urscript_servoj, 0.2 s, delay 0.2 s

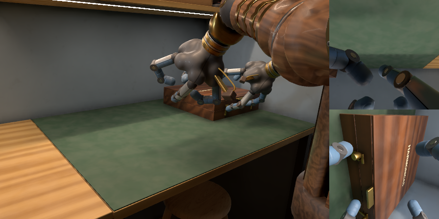R joints 0 -29 5 121 18 -39 23, 545 -249 107, 81 10 -57, 51 -60 61, 139, tips 0 -79 179, 79 0 179, 0 79 179, -79 0 179. L joints -12 -39 -22 138 -38 -69 -6, 374 114 158, 64 11 -76, -65 60 -46, 15, tips 0 0 179, 34 0 132, 0 -34 132, -34 0 132. Torso joints 528. Base. Camera -223 471 324, 85 -46 -28, -47 -88 3
servoj([-0.0008, -0.4986, 0.0908, 2.1105, 0.3124, -0.6803, 0.3940]) # right
rq_move(74) # right
set_thumb([0.000, -0.079, 0.179]) # right
set_index([0.079, 0.000, 0.179]) # right
set_middle([0.000, 0.079, 0.179]) # right
set_ring([-0.079, 0.000, 0.179]) # right
servoj([-0.2148, -0.6825, -0.3827, 2.4153, -0.6699, -1.2000, -0.1001]) # left
rq_move(236) # left
set_thumb([0.000, 0.000, 0.179]) # left
set_index([0.034, 0.000, 0.132]) # left
set_middle([0.000, -0.034, 0.132]) # left
set_ring([-0.034, 0.000, 0.132]) # left
set_torso([0.528])
set_base([0.000, 0.000, 0.0000])

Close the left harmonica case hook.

servoj([-0.0069, -0.5562, 0.1061, 2.1569, 0.3358, -0.6708, 0.3801]) # right
rq_move(66) # right
set_thumb([0.000, -0.082, 0.179]) # right
set_index([0.082, 0.000, 0.179]) # right
set_middle([0.000, 0.082, 0.179]) # right
set_ring([-0.082, 0.000, 0.179]) # right
rq_move(235) # left
set_thumb([0.000, 0.001, 0.178]) # left
set_index([0.035, 0.000, 0.132]) # left
set_middle([0.000, -0.035, 0.132]) # left
set_base([0.000, 0.000, 0.0003])
